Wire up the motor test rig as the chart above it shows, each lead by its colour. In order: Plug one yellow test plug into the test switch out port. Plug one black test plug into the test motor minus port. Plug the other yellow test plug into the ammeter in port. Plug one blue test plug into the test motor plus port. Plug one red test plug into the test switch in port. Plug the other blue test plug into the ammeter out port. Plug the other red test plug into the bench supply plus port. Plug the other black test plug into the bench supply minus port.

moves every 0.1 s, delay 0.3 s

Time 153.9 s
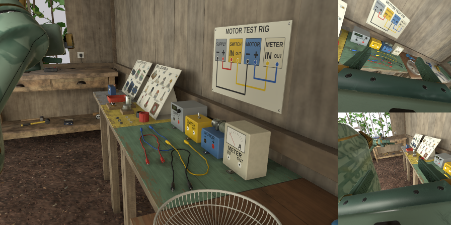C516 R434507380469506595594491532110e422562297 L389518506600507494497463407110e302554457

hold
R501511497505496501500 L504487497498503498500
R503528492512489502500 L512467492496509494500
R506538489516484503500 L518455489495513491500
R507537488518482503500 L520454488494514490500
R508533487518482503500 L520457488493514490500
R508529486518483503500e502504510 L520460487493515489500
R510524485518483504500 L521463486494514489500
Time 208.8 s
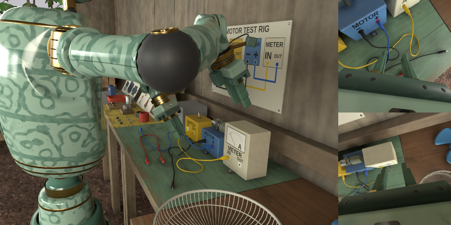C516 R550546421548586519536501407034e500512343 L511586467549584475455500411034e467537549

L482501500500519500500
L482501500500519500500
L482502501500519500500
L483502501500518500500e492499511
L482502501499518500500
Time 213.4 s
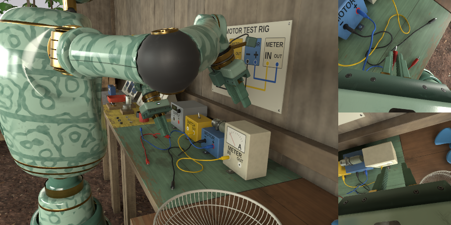C516 R550546422548586519536501407034e500512343 L499587472539583461430500429010e458537562

L504500528500480500500
L504500528500480500500
L504500528500480500500
L504500528501480500500
L504500529501480500500
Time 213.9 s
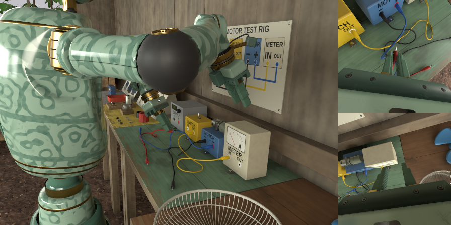C516 R550546421548586519536501407034e500512343 L502587487551583477460499408010e452538567

L503500528500481500500
L503500528500481500500
L503501528500480500500
L504503528501480500500
L505506527501480500500
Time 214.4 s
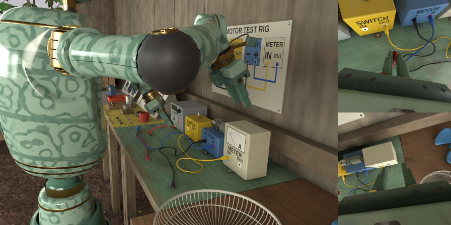C516 R550546421548586519536501407034e500512343 L504587502555583497495499400010e447538570

L507513524500482500500
L510519519500485500500
L512521513500490500500
L513518507500494499500
L508511503
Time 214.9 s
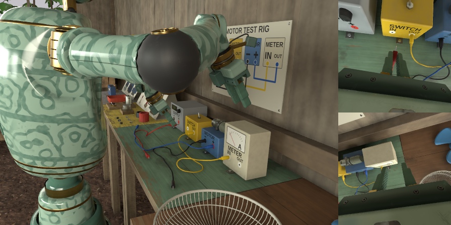C516 R550546421548586519536501407034e500512343 L506592516553583516529499404010e445539572

hold
L500499500500500500500
L500499500
hold
hold
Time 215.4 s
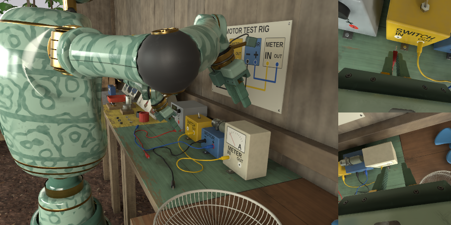C516 R550546422548586519536501407034e500512343 L511598519552583520537499407010e446543569

L505498502500499500500
L511497504501498499500
L512497504
L510498504
L507499503
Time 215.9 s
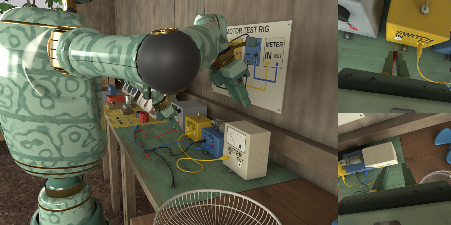C516 R550546422548586519536501407034e500512343 L512598519552583521538500407010e446543569

L506500503
L505500502
L505499502
L505499502
hold
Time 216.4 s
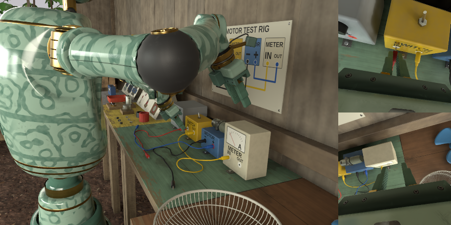C516 R550546421548586519536501407034e500512343 L516597521552583521538500408010e448542568

hold
L505500502
L508500503
L509500504
L511500505
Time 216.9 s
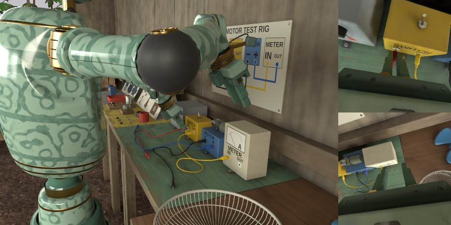C516 R550546421548586519536501407034e500512343 L518597521552583521538500408010e448541568

hold
hold
L504499502
L502499501
L500499501
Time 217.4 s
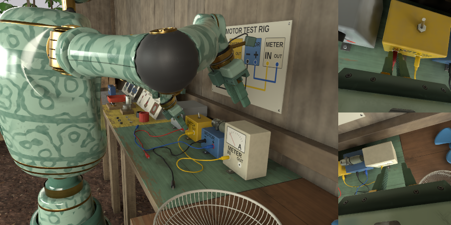C516 R550546421548586519536501407034e500512343 L519597522551583521538500408010e449541568

L499499500
hold
L499499500
hold
hold
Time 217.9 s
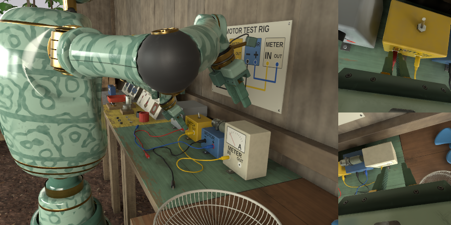C516 R550546421548586519536501407034e500512343 L519597522552583521538500408010e449541568

R493504512500496499500 L499499500500500500524
R486508525501492497500e508500509 L500499500
R480512537502489496500e512504513
R478514544503488496500 L499498500
R476517547504487496500 L494490498
R474516548504486496500 L489478497
R474516548504486496500 L483467499
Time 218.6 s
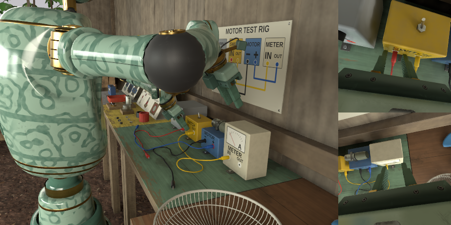C516 R544550433549583526547501412034e505514349 L519597522552583521538500408034e448541568

R473516548504486496500 L479461505500500501500
R473516547503486496500 L480462519
R472516547503486496500 L482465531
R471516546503486497500 L483469539500500502500
R470516546503486497500 L484470541
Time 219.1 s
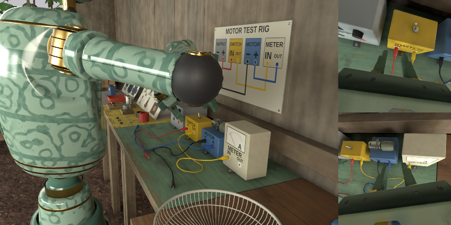C516 R532558455546578542565502424034e513521360 L512585522552583521538500408034e447536572

R469516545503486497500 L485470541
R468517544503486497500 L485470541499501501500
R467516543502486498500 L485470542499501502500
R466516542502487499500 L485470542
R465516541502487499500 L486470541500500501500
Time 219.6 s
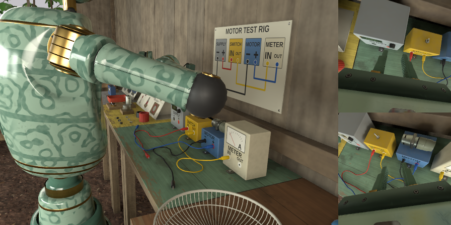C516 R515567482537573558584501445034e519535384 L503566543551584521538500407034e425521587

R464517540501486499500 L485471540500500501500
R464516539501486499500 L485471541500500502500
R463516539501487499500 L486472540
R462517538500487500500 L488475534
R462517538500487500500 L490480527
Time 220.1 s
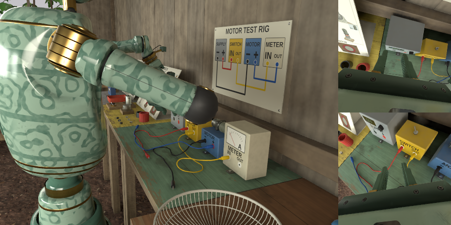C516 R497576504523571567595500467034e517544404 L495551564549585519536500407034e405513591

R462516537500487500500 L494489515500500501500
R462516536500487500500
R462516537501487501500
R464516535501487501500
R468513531500489500500e482504529
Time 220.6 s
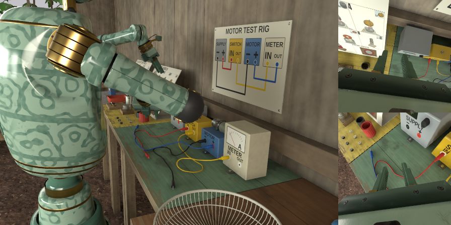C516 R476584524508570571600499490034e510548425 L490541578548586518536500407034e397510591

R475510524500491500500
R486506513
hold
hold
hold
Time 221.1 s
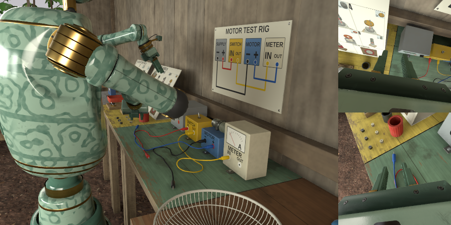C516 R460591540493570571600500510034e502549439 L490541578548586519536500407034e397510591

R501500500
hold
R500504504
R501510511500501500500
R501516517500502500500
R501519521500503500500
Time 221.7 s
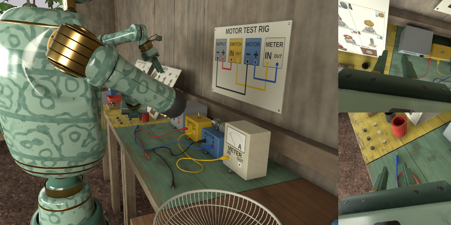C516 R459591540493570571600500510034e502550439 L490541578548586519536500407034e397510591

R501518519
R500514513
R500512509501501499500
R500512508
R500509506500501500500
